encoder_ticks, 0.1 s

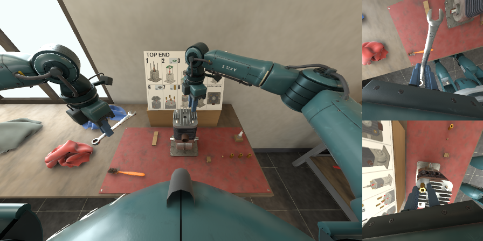R joints 90 17 -85 77 -91 95 -50, 520 -50 255, 0 1 -100, -94 -34 0, 22. L joints 115 63 -105 126 -77 89 32, 356 238 291, 0 0 -100, -50 -86 0, 12. Torso joints 450. Base. Head 0 46. Camera 110 0 593, 70 0 -72, 0 -100 0
3068,2238,1082,2920,1008,3123,1478,22,3351,2760,851,3485,1170,3055,2412,12,450,0,0,2048,2047,2570

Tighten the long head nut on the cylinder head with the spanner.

3071,2235,1078,2917,1009,3125,1149,22,3351,2760,851,3486,1170,3055,2412,0,450,0,0,2048,2047,2570
